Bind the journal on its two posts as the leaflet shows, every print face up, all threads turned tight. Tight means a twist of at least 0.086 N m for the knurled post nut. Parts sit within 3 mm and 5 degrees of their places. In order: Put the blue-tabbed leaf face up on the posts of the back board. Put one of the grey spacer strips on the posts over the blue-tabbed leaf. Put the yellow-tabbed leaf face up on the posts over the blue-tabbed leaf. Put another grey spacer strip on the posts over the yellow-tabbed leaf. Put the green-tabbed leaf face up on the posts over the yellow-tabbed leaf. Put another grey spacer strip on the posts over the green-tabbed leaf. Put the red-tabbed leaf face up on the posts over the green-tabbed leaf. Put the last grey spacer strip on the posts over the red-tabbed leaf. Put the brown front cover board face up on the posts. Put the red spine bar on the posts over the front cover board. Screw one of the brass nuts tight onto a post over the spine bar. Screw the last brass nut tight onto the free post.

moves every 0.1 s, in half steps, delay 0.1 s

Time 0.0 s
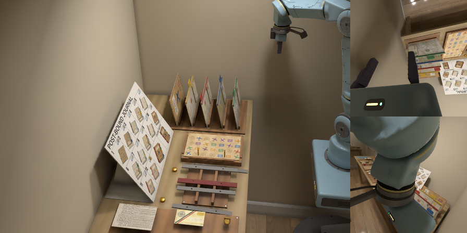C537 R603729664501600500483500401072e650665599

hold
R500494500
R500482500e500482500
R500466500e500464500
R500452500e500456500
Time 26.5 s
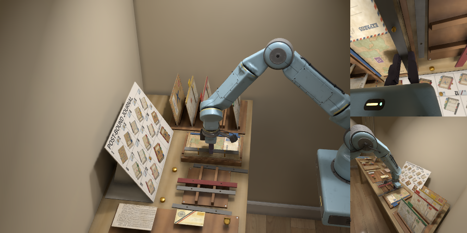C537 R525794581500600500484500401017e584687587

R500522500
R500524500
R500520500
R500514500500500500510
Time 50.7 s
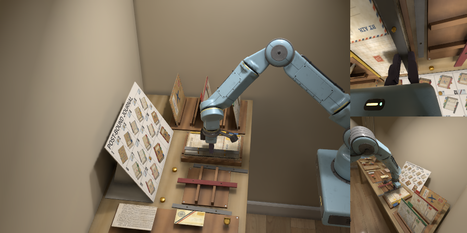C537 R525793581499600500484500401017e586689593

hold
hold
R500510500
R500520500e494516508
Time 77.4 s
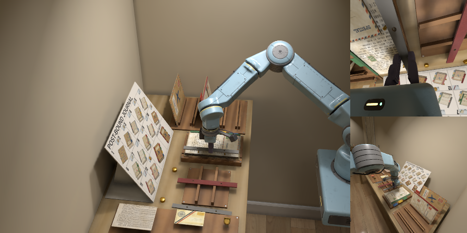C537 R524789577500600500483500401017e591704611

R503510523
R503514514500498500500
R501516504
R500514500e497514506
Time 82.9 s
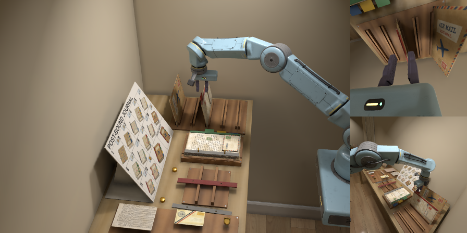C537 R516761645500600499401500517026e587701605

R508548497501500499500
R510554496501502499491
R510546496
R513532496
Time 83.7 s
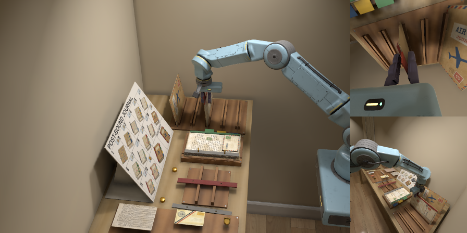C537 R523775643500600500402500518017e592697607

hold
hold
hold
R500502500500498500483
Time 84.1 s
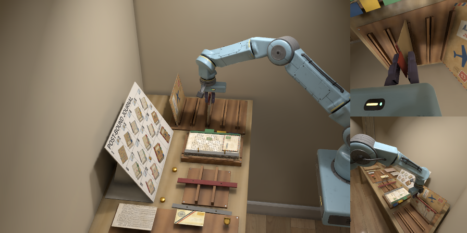C537 R525775643500600500402500518017e593696607

hold
R500500500
hold
hold
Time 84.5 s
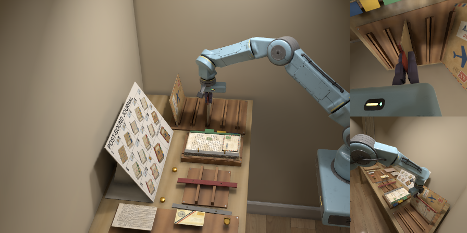C537 R526775643500600500401500517005e593696608

hold
hold
hold
R500486500
R500470500
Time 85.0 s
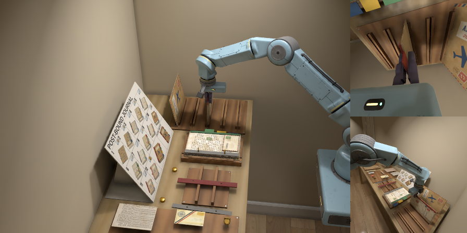C537 R526775643500600500401500517005e593696608

R499450499
R497440492501502499500
R492440463501506499500
R486454432499514499500
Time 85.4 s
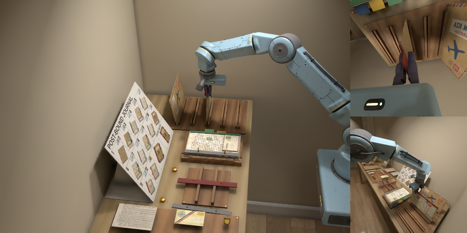C537 R525764641500600500402500518005e594692605

R476474416497536497500
R472492418496558493500
R469502418494570491500e470498459
R468502419496574493500e472500460
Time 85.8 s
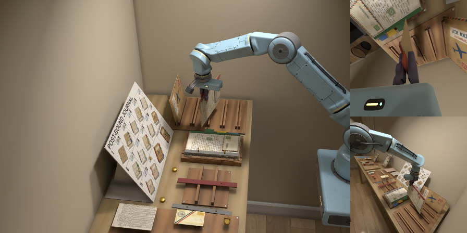C537 R520759624503600497413504549005e591686595

R469500418496574493500
R468502419496572493500
R469506423496568493500
R473512433497560494500
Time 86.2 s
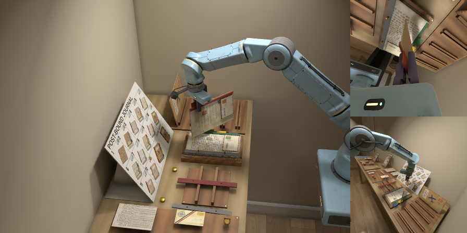C537 R513760606505600492453510588005e584686586

R485524459499536496500
R496536484499514499500
R499532499
R500520500
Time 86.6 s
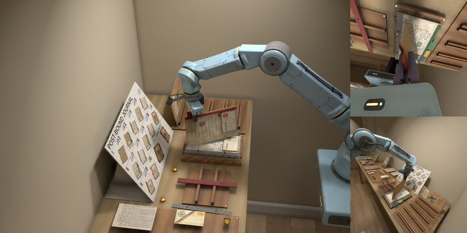C537 R510766598505599489474512596005e580688580

R500508500500500500500
hold
hold
R500502500500500500512
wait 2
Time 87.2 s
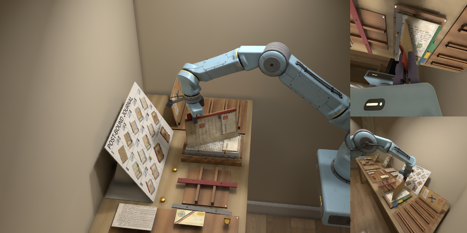C537 R509767598505599489474512596005e580689581

hold
hold
hold
R501500501496500501500
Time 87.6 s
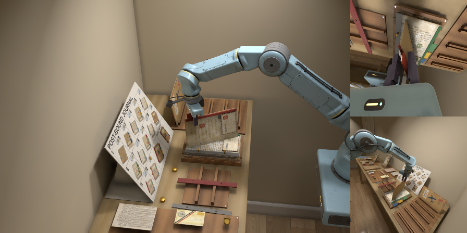C537 R510767598505599489474512596018e580689581

R506500503489502503500
R518498507483502503500
R535496510483502506500e535482538
R554496514486504511500
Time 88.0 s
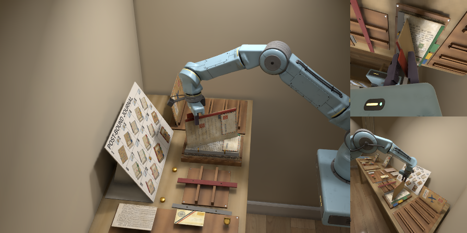C537 R511767599504598482475519595018e581688584

R568496520491504514500
R575496522494504517500
R578496522493506521500
R579496523493506524500
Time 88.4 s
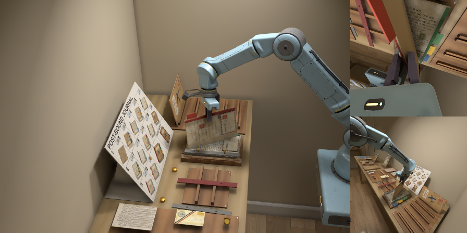C537 R525767603493596474475523594018e595678591

R576496523494506525500
R564496519491508528500
R548496514489510534500
R534496511489510540500
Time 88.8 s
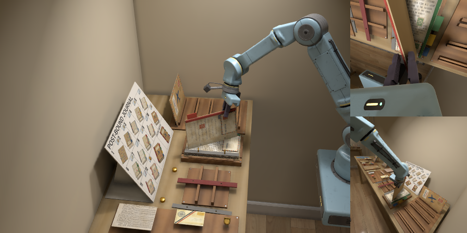C537 R541766607473591470475524594018e614669597

R521496507490510541500
R511498506490510541500
R507498504490510541500
R507496504493508538500
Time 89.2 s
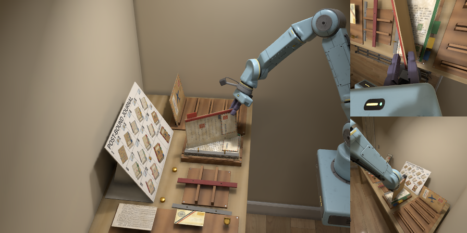C537 R546766608444576467475523594018e633672610

R506496503496506535500
R504496501496506535500
R504494501496506535500
R504494501498506535500
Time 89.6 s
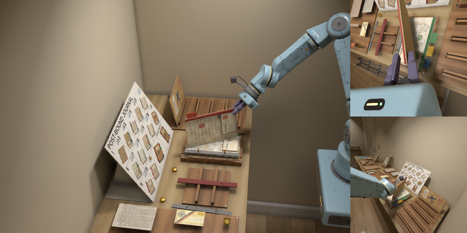C537 R548765609424556467474520595018e653689629

R503496500500506534500
R503496503501506530500
R503496503500504525500
R503498500499502518500
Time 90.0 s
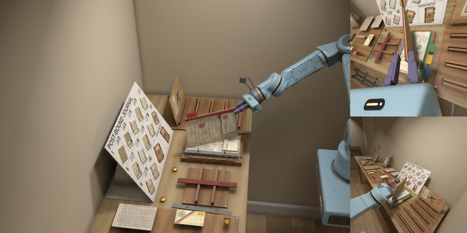C537 R548764609411535471475514596018e669720642

R500500500500502508500
R499500499501500501482
R499500499500500500500
hold
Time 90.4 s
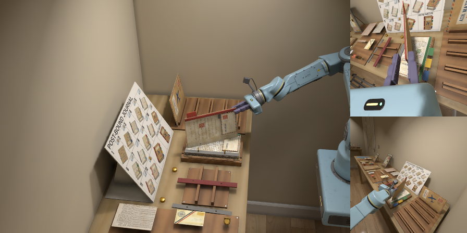C537 R548763609408528472475511596018e673731644

hold
hold
hold
hold
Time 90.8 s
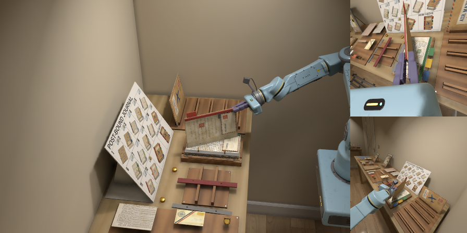C537 R548763609408528472475512596005e673732644

hold
R500486503493502499500
R501474507483504500500
R503476511469508500500
R503488514456512498500
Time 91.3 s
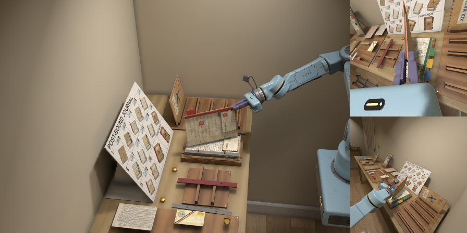C537 R549760610408527472476518595005e673730644

R503504517448514498500
R504518516441516500500
R506526514439516501500
R507532507441516500500
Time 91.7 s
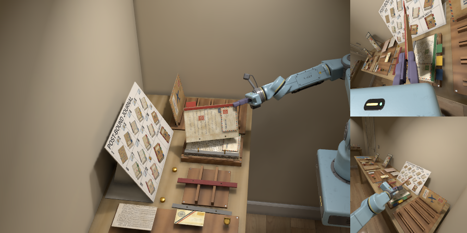C537 R549761613405517473486553583005e677744644

R508544500442516498500e516634479
R510554493442514498500e513636468
R511562489442514498500e516638456
R513564485442516498500e514632446
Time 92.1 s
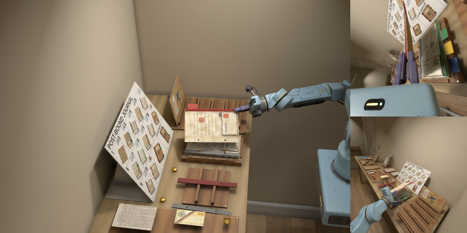C537 R551770613402507480495585553005e681773640

R510554484452514500500e510602451
R507542490463510500500e509558466
R507538493469508500500e510526482
R506532494476506498500e509510492
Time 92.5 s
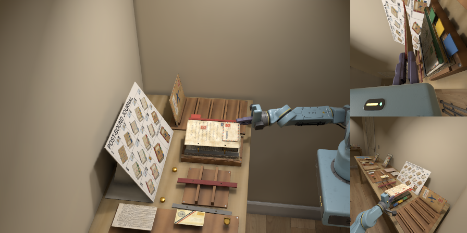C537 R553782611401502488499598519005e684795630

R501524496487502499500e506504497
R501514499e503500500
R500508500e501498501
hold
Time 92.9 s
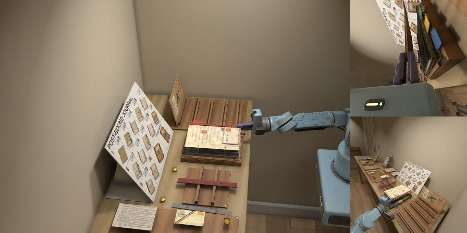C537 R554788610400501490500600507005e685796628

R500500500499500501500
hold
R500498500
hold
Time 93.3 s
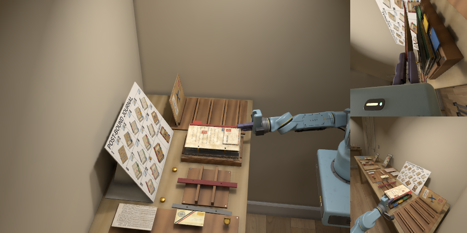C537 R554788610400501490500600507005e685796628

hold
R500498500
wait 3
R499504499500502500500e499498501
R499508496
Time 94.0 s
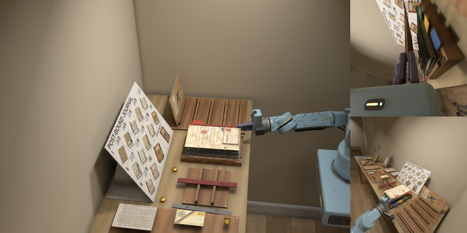C537 R554788610400501490500600507005e685796628

R499512496
R499512499
R500510500e501496501
R500506500e501492504
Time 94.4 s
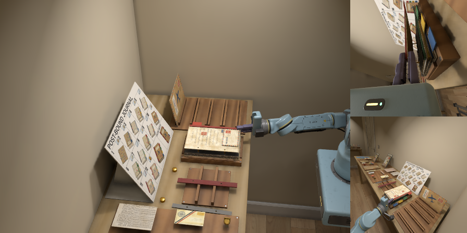C537 R554790609400501491500600507005e685797628

R500502500e500496503
Re500502500
hold
hold
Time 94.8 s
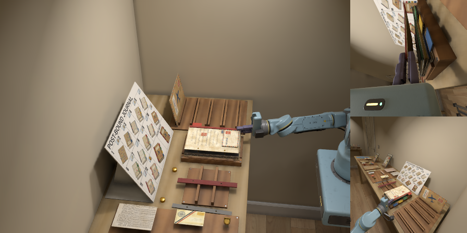C537 R554791609400501491500600507005e685796629

R500500500506500500500
R500502500510500499500
R499502499511500497500
R499504499511500497510
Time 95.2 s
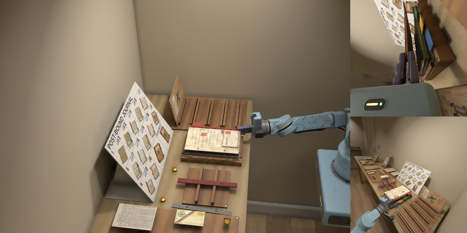C537 R554791609400501491500599510005e685796629

R499504499508500497508
hold
hold
hold
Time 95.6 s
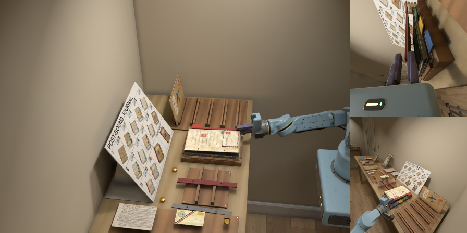C537 R553791609400503491501599515014e684794630

hold
hold
hold
R501502499
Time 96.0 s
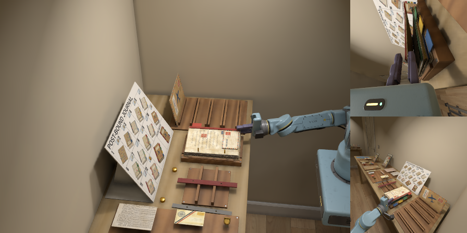C537 R553791609400503491502599516014e684794630

hold
hold
hold
R511500506
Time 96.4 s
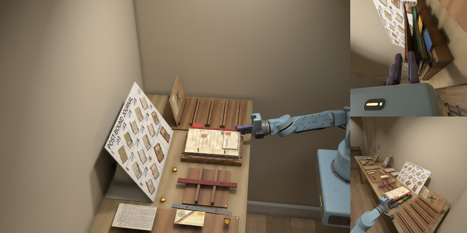C537 R554791609400503491502599516014e684794630

R524500510
R534500514
R535498516
R530486513
